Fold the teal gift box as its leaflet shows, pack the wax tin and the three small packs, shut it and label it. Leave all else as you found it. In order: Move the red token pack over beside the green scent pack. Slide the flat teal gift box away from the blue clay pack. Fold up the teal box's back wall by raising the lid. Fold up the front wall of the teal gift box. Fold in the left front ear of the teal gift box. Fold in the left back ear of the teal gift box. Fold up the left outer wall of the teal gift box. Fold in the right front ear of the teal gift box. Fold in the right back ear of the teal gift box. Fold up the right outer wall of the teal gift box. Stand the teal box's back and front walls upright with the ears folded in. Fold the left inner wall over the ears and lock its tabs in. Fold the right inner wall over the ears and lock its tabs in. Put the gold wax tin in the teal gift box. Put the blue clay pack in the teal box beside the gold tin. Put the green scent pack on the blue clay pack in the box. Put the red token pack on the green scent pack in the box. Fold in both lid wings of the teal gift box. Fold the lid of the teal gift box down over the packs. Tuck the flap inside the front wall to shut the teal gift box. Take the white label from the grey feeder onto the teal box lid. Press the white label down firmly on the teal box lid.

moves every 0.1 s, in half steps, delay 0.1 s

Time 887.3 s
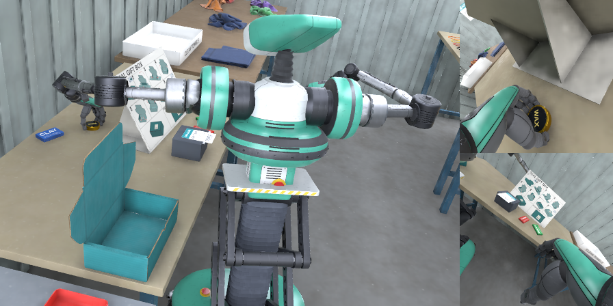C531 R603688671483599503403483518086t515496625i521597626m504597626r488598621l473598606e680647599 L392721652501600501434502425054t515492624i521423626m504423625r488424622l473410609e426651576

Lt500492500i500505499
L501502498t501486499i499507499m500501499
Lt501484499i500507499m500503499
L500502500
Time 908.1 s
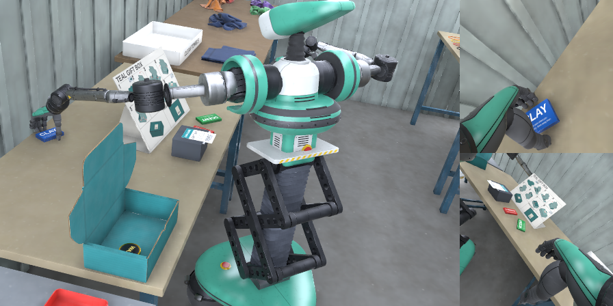C531 R577688737483599495404483476086t515496625i521597626m504597626r488598621l473598606e677647704 L359721627498600501582502442072t515497624i521409626m504413625r488412621l472401605e454654582

L499506502i500503500m500505500r500505500l500498499
Lt500494500i500503499m500505500r500505500
Li500503499m500505500r500505500
Lt500494500i500504500m500505500r500505500
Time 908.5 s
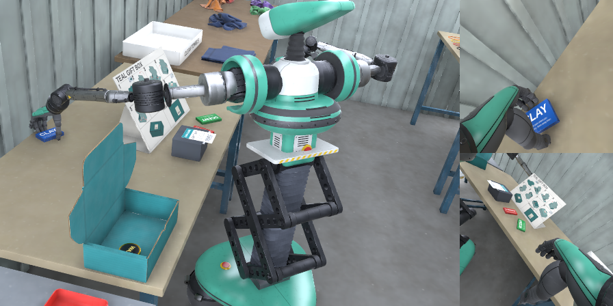C531 R577688737484599495404483476086t515496625i521597626m504597626r488598621l473598606e677647704 L359721627499600501582502442066t515496624i521413625m504418625r488419621l472399604e454654582

L499504502t500494500i500506500m500505500r500505500
Lt500494500i500506500m500505500r500505500
Lt500494500i500505500m500505500r500505500
Lt500494500i500505500m500505500r500505500
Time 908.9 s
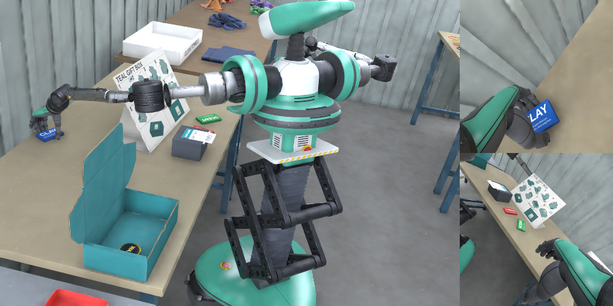C531 R577688737484599495404483476086t515496625i521597626m504597626r488598621l473598606e677647704 L359721627499600501582502442056t515493624i521420625m504424625r488425621l472399604e454654582

Lt500494500i500505500m500505500r500505500
Lt500494500i500505500m500505500r500505500
Lt500499500i500505500m499500500r499500500
Li500504500m500499500r500499500
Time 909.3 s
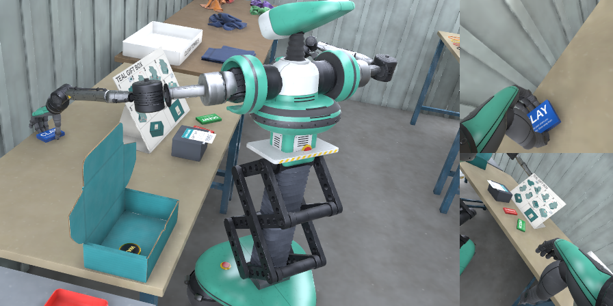C531 R577688737484599495404483476086t515496625i521597626m504597626r488598621l473598606e677647704 L359721627498600501582502442051t515492624i521425625m504428625r488429622l472399604e454654582

Li500504500
Li500502500
Lt500493501m500502500r500501500
Lt501487500i500504499m500503499
Lt501483499i500506499m500504499r500502500l500501500
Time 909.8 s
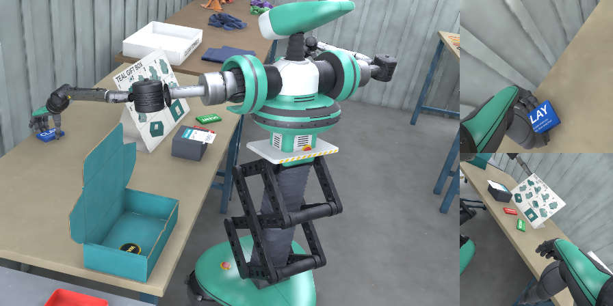C531 R577688737484599495404483476086t515496625i521597626m504597626r488598621l473598606e677647704 L359721627498600501582502442051t515492624i521427625m504427625r488428622l472398604e454654582

Lt501485499
L500500500t501485499i500507499m500504499r500502499l500501501
L502482501t500485499r500503499l500502501
L504460500
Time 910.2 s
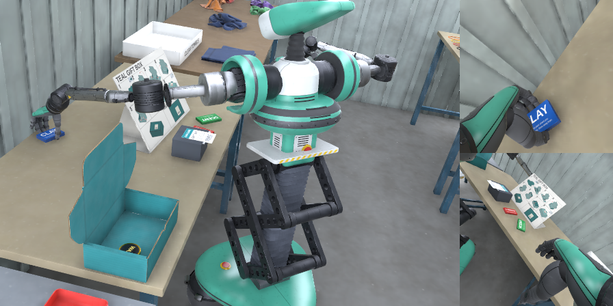C531 R577688737484599495404483476086t515496625i521597626m504597626r488598621l473598606e677647704 L359721627499600501582501442048t515490624i521427625m504428625r488428622l473402606e454654582

L513432495502502501500r500502500l500499500
L524420492503504499500
L533428482501512498500l499500500
L538448476500522500500
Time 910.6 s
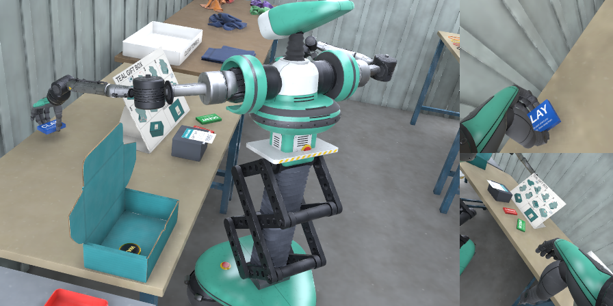C531 R577688737484599495404483476086t515496625i521597626m504597626r488598621l473598606e677647704 L362708626499600502580502440048t515490624i521427625m504428625r488428622l472402606e457645574

L542464469500532500500l500501501
L543470465503538499500l500501501
L545474462503540499500
L545474462503540499500
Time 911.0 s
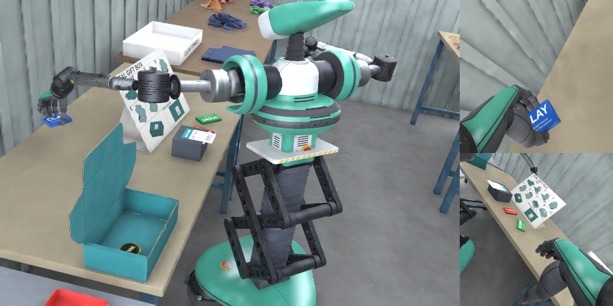C531 R577688737484599495404483476086t515496625i521597626m504597626r488598621l473598606e677647704 L370701621499600502568502426048t515490624i521427625m504428625r488428622l472404607e461639567

L547474463501540498500l500501501
L546474464501540498500l500502501
L544474463503540499500
L544474463503540499500t499486499l500499500
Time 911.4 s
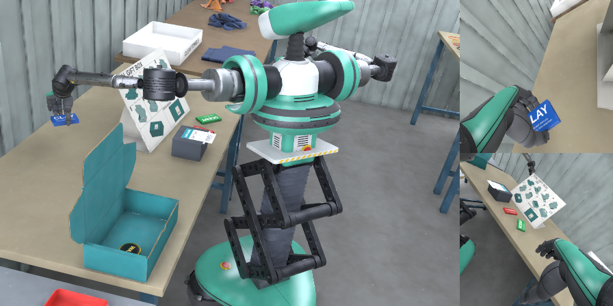C531 R577688737484599495404483476086t515496625i521597626m504597626r488598621l473598606e677647704 L379696613499600503545503411048t515490624i521427625m504428625r488428622l472407608e465634562

L545474462502540501500l501500500
L546476464500540500500
L544474463501540498500
L544474463501540498500
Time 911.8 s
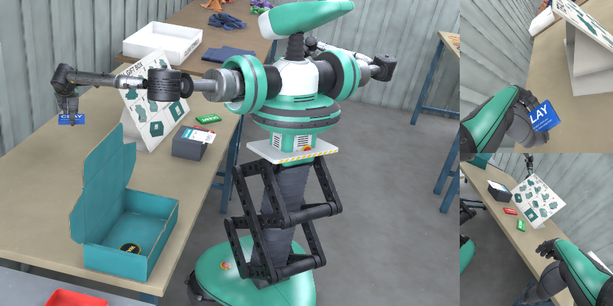C531 R577688737484599495404483476086t515496625i521597626m504597626r488598621l473598606e677647704 L389690605500600504515504401048t515490624i521427625m504428625r488428622l473408608e470633557

L545474462503540499500
L545474462503540499500
L545474462503540499500
L541476466500536500500
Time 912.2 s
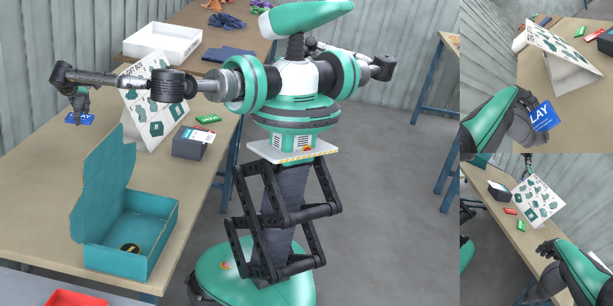C531 R577688737484599495404483476086t515496625i521597626m504597626r488598621l473598606e677647704 L399685597501600505488505401048t515490624i521428625m504428625r488428622l473408608e472632554

L526484477500524500500
hold
hold
hold
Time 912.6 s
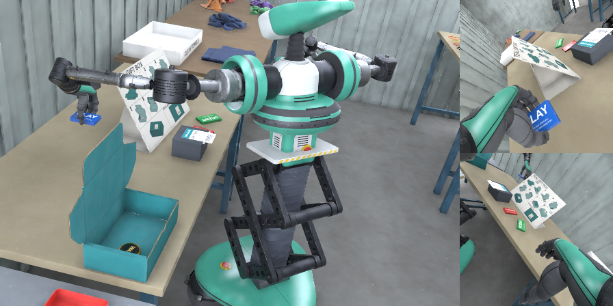C531 R577688737484599495404483476086t515496625i521597626m504597626r488598621l473598606e677647704 L403682594501600506474506404048t515490624i521428625m504428625r488428622l473408608e473631553

hold
hold
B498496502
B495490505
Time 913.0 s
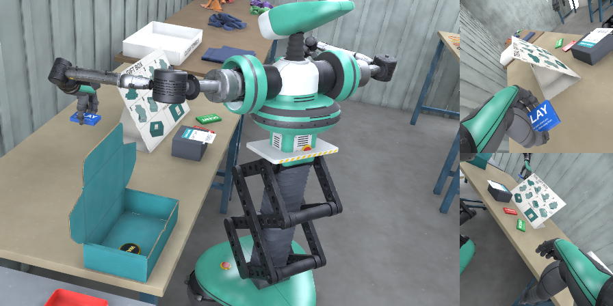C531 R577688737484599495404483476086t515496625i521597626m504597626r488598621l473598606e678647704 L403683594502600505474506404048t515490624i521428625m504428625r488428622l473408608e474631553

B492481509
B489474512
B486467515
B483461517
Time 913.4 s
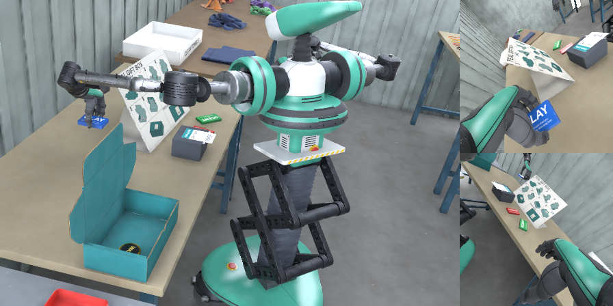C531 R583688738484599495405483473086t515496625i521597626m504597626r488598621l473598606e685647709 L415683589502600505477506403048t515490624i521428625m504428625r488428622l473408608e486631551

B481456520
B479452522
B478450523
B478448524
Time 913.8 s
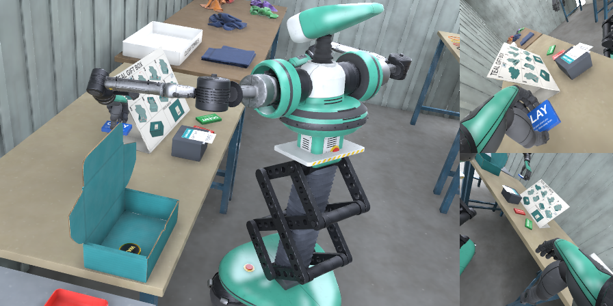C531 R595688740484599494407483468086t515496625i521597626m504597626r488598621l473598606e696647715 L434683582501600506482506402048t515490624i521428625m504428625r488428622l473408608e504631548

B478448524
B479449523
B479452522
B481456520
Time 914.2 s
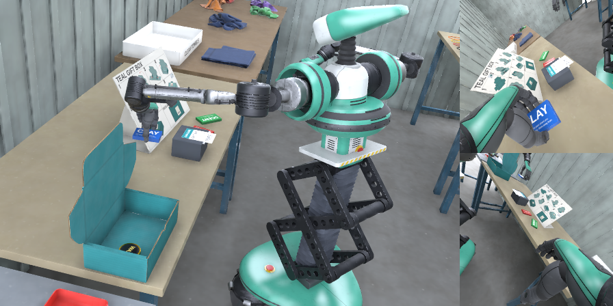C531 R611688744484599493409483461086t515496625i521597626m504597626r488598621l473598606e716647727 L463682575501600506490506401048t515490624i521428625m504428625r488428622l473408608e538631546

B483461518
B486467515
B488474513
B492481509
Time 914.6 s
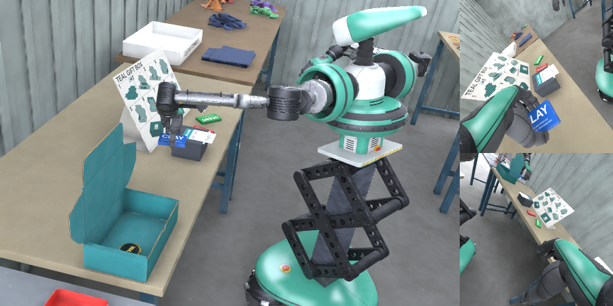C531 R621688747485598492411483457086t515496625i521597626m504597626r488598621l473598606e726647735 L480682571500600506494506400048t515490624i521428625m504428625r488428622l473408608e557631546

B495489505
B498497502
B497506502
B495514505
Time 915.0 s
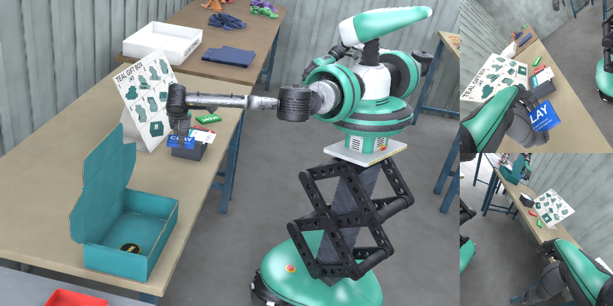C531 R623688748485598492412483456086t515496625i521597626m504597626r488598621l473598606e728647737 L484682571500600506495505400048t515490624i521428625m504428625r488428622l473408608e561631546

B491522508
B489529511
B486536513
B484541515
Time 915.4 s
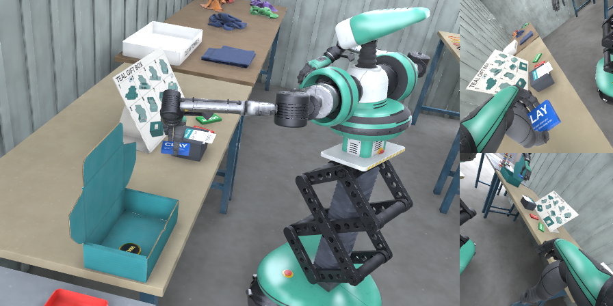C531 R614688736485599491413483454086t515496625i521597626m504597626r488598621l473598606e719647728 L480682555500600505498505400048t515490624i521428625m504428625r488428622l473408608e557631532

B482544517
B482546518
B481547518
L502498501 B482546517
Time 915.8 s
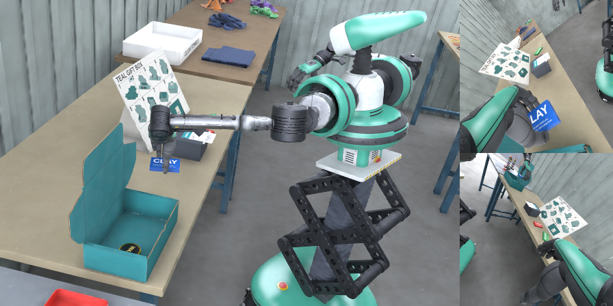C531 R599688716486599491415483450086t515496625i521597626m504597626r488598621l473598606e705647713 L475683528500600506503506400048t515490624i521428625m504428625r488428622l473408608e553631509

B483543516
B485539514
B487534512
B489527510
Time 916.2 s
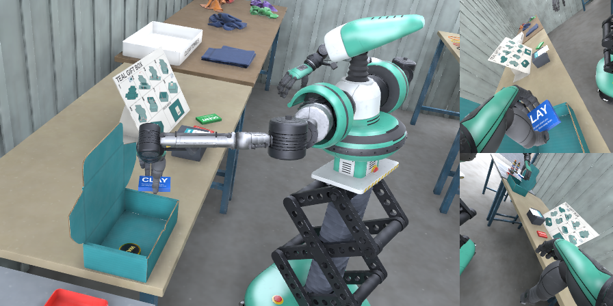C531 R588688698486599490417483446086t515496625i521597626m504597626r488598621l473598606e694647700 L471683505500600506507506400048t515490624i521428625m504428625r488428622l473408608e551631490

B492519508
B496511504
Lt500485499i499507499m500503500l499501500
hold
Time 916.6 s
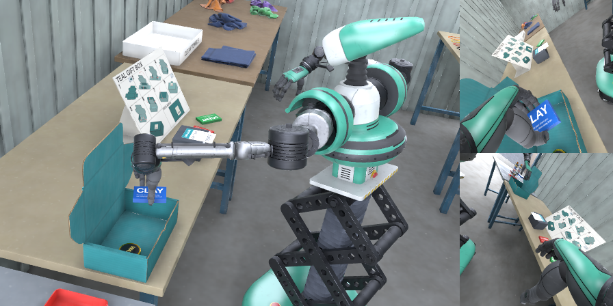C531 R584687691486599490418483445086t515496625i521597626m504597626r488598621l473598606e690647695 L470683497500600506509506401048t515490625i521427625m504428625r488428622l473408608e550631483

Ll500503501
Ll500504501
hold
hold
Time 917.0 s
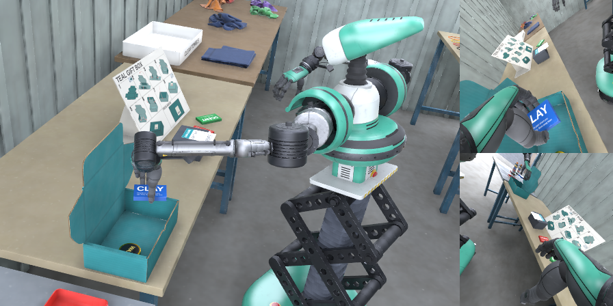C531 R584688692486599490418483445086t515496625i521597626m504597626r488598621l473598606e690647695 L470683498500600506509506401048t515490625i520427626m504427626r488428622l472412609e550631484

hold
hold
L497512510497514501500
L494528517496526500500
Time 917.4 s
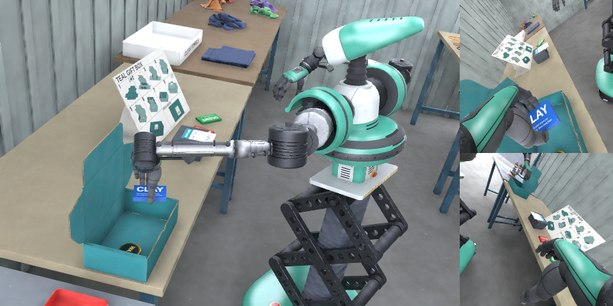C531 R584688692486599490418483445086t515496625i521597626m504597626r488598621l473598606e690647695 L470683498500600505508505400048t515490625i520427626m504427626r488428622l472413609e550631483

L491544523494530499500
L491550518496526500500
L491562514497516501500
L492572507497508501500
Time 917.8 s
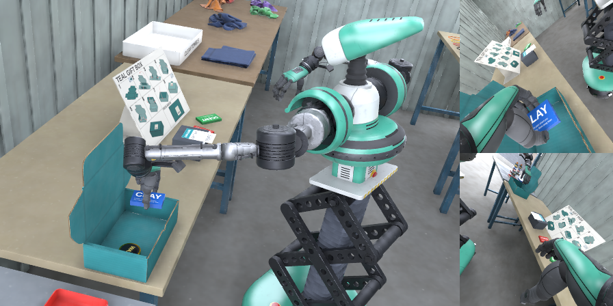C531 R584688692486599490418483445086t515496625i521597626m504597626r488598621l473598606e690647695 L469692502500600502489502401048t515490625i520427626m504427626r488428622l472413609e544635486

L492580503
L493580501
L492580503
L493574501
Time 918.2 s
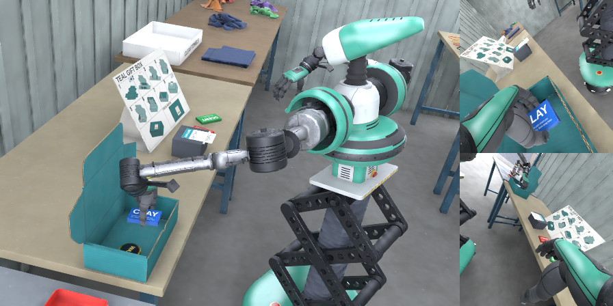C531 R584688692486599490418483445086t515496625i521597626m504597626r488598621l473598606e690647695 L467708503500600501487501401048t515490625i520427626m504427626r488428622l472413609e539639488

L496558500500500500500
L500538500
L500518500
hold
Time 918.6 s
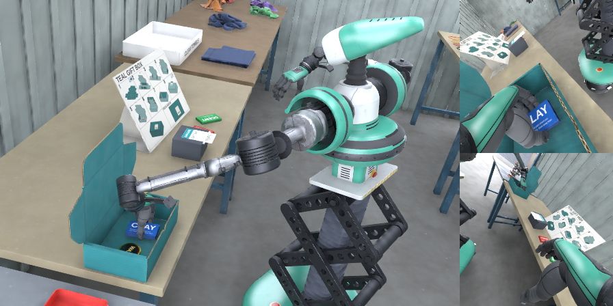C531 R584688692486599490418483445086t515496625i521597626m504597626r488598621l473598606e690647695 L466719503500600501487501401048t515490625i520427626m504427626r488428622l472413609e535643491

L500500500
hold
Lt499490499i500506499
Lt500496500i500502500m500501500r500501500
Lt500501500i500499500m500499500r500499500
Lt500501500i500498500m500498500r500498500l500498500
Lt500502500i500498500m500498500r500498500l501500500
Lt500502500i500498500m500497500r500497500l500498500
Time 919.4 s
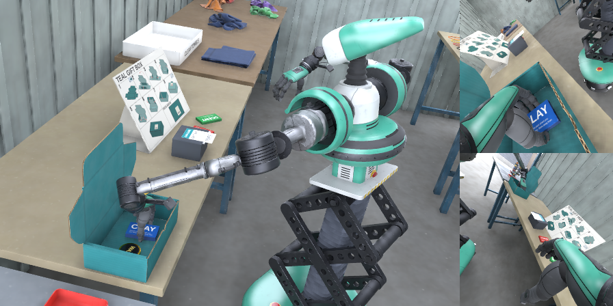C531 R584688692486599490418483445086t515496625i521597626m504597626r488598621l473598606e690647695 L466720503500600501487501401052t515492625i520425626m504425626r487426622l472411609e534643491

Lt500505500i500493500m500493500r500493500l500495498
Lt500509500i500486500m500485500r500486500l500490497
Lt500513500i500482500m500482500r500484500l500489495
Lt500512499i500484499m500484499r500483500l500490495
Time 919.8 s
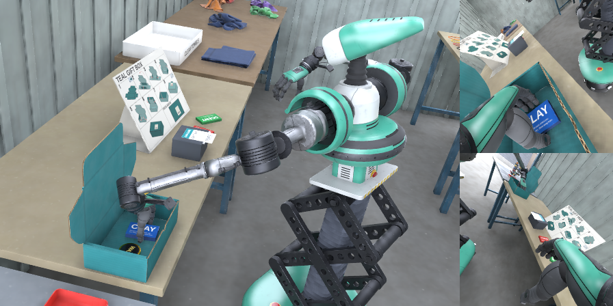C531 R584688692486599490418483445086t515496625i521597626m504597626r488598621l473598606e690647695 L466720503500600501487501401075t515501625i520412626m504411626r487413622l473403606e534643491

Lt500505499r500489499l499494497
Lt500499500l499497498
Lt500497500l499500500
Lr500499500
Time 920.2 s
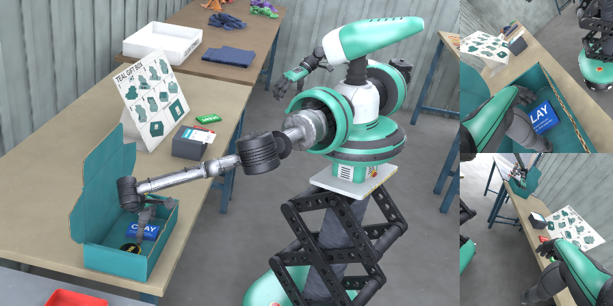C531 R584688692486599490418483445086t515496625i521597626m504597626r488598621l473598606e690647695 L466720503500600501487501401088t515506624i521402625m504402625r487403621l472400604e534643491

L500500500l500501500
hold
L502496501
L502474501
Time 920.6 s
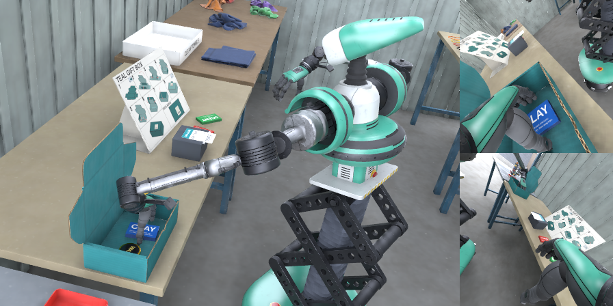C531 R584688692486599490418483445086t515496625i521597626m504597626r488598621l473598606e690647695 L466720503500600501487501401087t515504624i521402625m504402625r487402622l473405607e535643491

L502446501502500501500
L505418498
L509404500
L515408511
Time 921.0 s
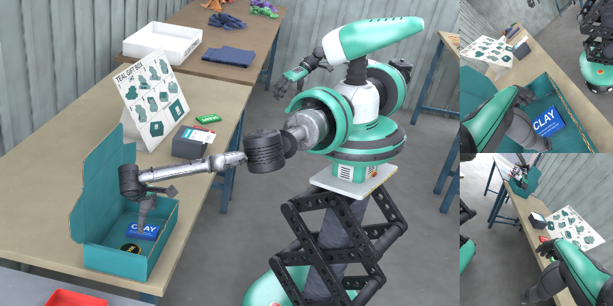C531 R584688692486599490418483445086t515496625i521597626m504597626r488598621l473598606e690647695 L467708503500600502487502401087t515504624i521402625m504402625r487402622l473405607e538640489

L518422533500496500500
L521446563501492498500
L522466588501490498500
L522482606500488500500
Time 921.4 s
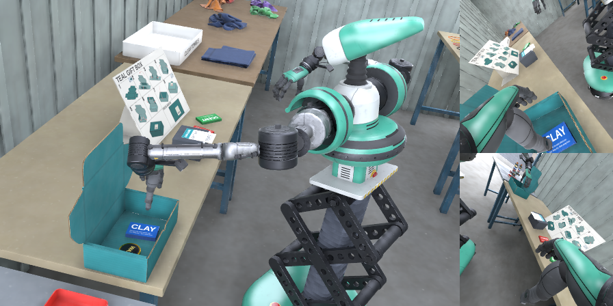C531 R584688692486599490418483445086t515496625i521597626m504597626r488598621l473598606e690647695 L471693514500600502491502400087t515504624i521402625m504402625r487402622l473405607e546633485

L522486611500488500500
L524488611502488501500
L524488611503488499500
L524490611502486501500
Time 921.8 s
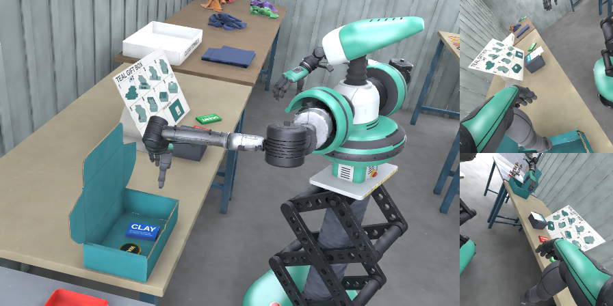C531 R584688692486599490418483445086t515496625i521597626m504597626r488598621l473598606e690647695 L475690537500600501500501400087t515504624i521402625m504402625r487402622l473405607e549631484

L523494613502486501500
L524496611502488501500
L522498611501488498500
L522500612500488500500
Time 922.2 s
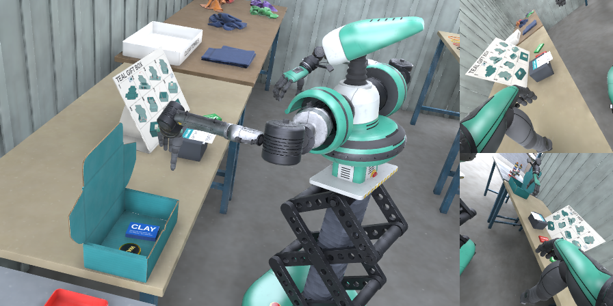C531 R584688692486599490418483445086t515496625i521597626m504597626r488598621l473598606e690647695 L480690560500600501509501400087t515504624i521402625m504402625r487402622l473405607e545631486

L523500613502486501500
L524500611502486501500
L524500611502488501500
L523500613500488500500
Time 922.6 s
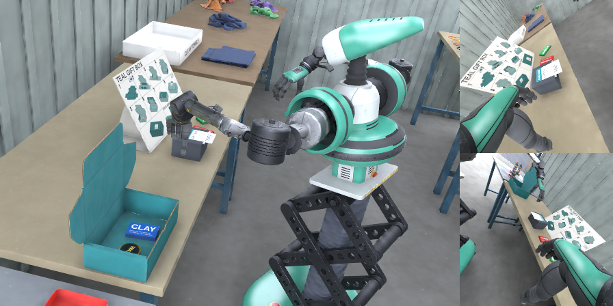C531 R584688692486599490418483445086t515496625i521597626m504597626r488598621l473598606e690647695 L484690580500600501517502401087t515504624i521402625m504402625r487402622l473405607e539633489

L523500613502486501500
L522500612502486501500
L522500611502486501500
L524500611500488500500
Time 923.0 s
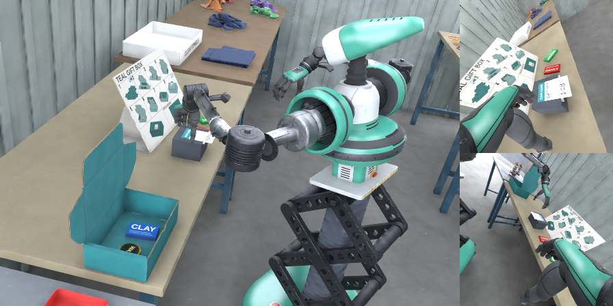C531 R584688692486599490418483445086t515496625i521597626m504597626r488598621l473598606e690647695 L488690603499600502526502403087t515504624i520402625m504402625r487402622l473405607e526645499

L524500611500488500500
L522498612502486501500
L523500613501486503500
L523500613499488502500e468536613
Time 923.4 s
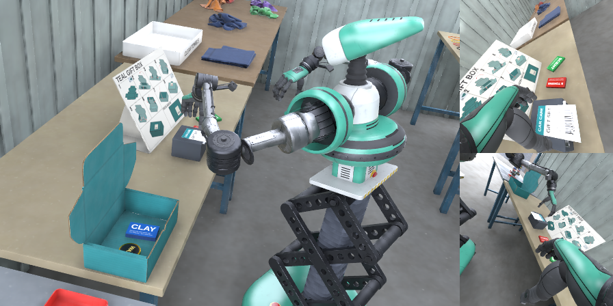C531 R584688692486599490418483445086t515496625i521597626m504597626r488598621l473598606e690647695 L493690628500600502536502407087t515504624i520402625m504402625r487402622l473405607e513663523

L523502613500488500500
L522504611502488501500
L524508611502488501500
L524512611501488503500
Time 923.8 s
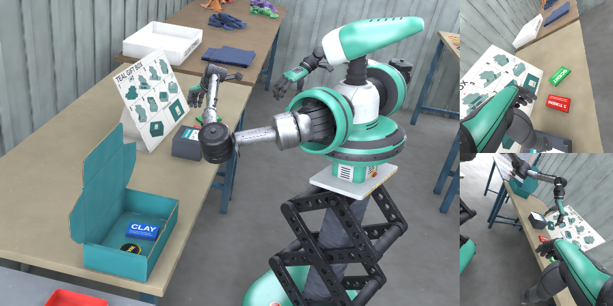C531 R584688692486599490418483445086t515496625i521597626m504597626r488598621l473598606e690647695 L498691652500600502544502410087t515504624i520402625m504402625r487402622l473405607e510668547

L525516610499488502500
L523520609502488501500
L521520610502488501500
L521520610502488501500e532490604
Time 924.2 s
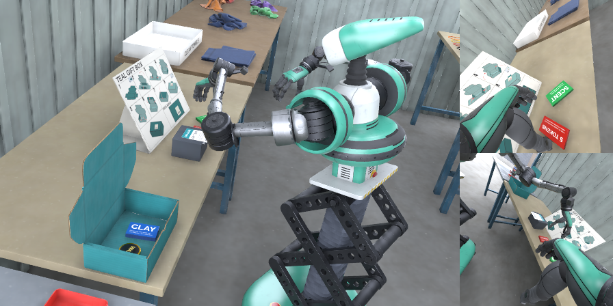C531 R584688692486599490418483445086t515496625i521597626m504597626r488598621l473598606e690647695 L502694671500600502550502414087t515504624i520402625m504402625r487402622l473405607e512669564

L522522606500488500500
L519532594502488501500
L516546574501490503500
L506568543
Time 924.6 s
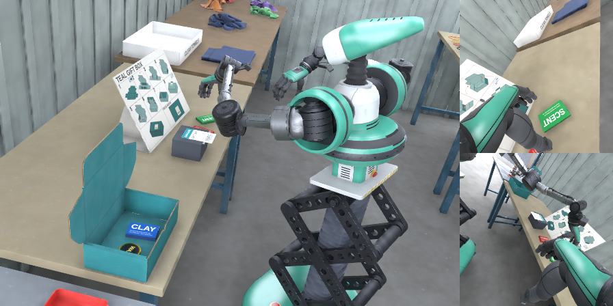C531 R584688692486599490418483445086t515496625i521597626m504597626r488598621l473598606e690647695 L507700694499600501558501418087t515504624i521402625m504402625r487402622l473405607e522667588

L500578518502498501500
L497560501
hold
L498502499
